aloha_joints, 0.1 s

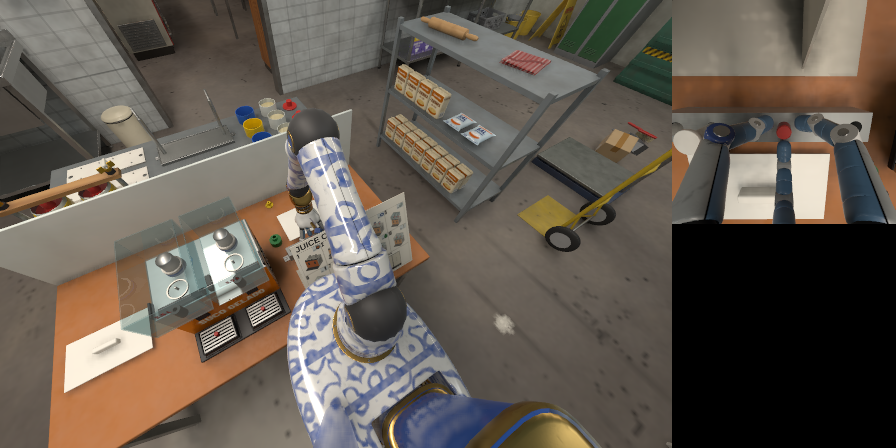R joints 7 54 4 104 -7 36 -59, 453 -34 65, -23 0 -97, 48 87 -11, 29, tips 0 -23 147, 19 11 147, -19 11 147. Torso joints 587. Base. Camera 1 116 878, 47 -27 -84, -49 -87 0
[0.126, 0.943, 0.064, 1.808, -0.124, 0.622, -1.031, 0.20, 0.000, -0.023, 0.147, 0.019, 0.011, 0.147, -0.019, 0.011, 0.147, 0.587, 0.000, 0.000, 0.000]

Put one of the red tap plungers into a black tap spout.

[0.126, 0.948, 0.063, 1.807, -0.125, 0.615, -1.030, 0.20, 0.000, -0.022, 0.147, 0.019, 0.012, 0.147, -0.020, 0.012, 0.147, 0.587, 0.000, 0.000, 0.000]
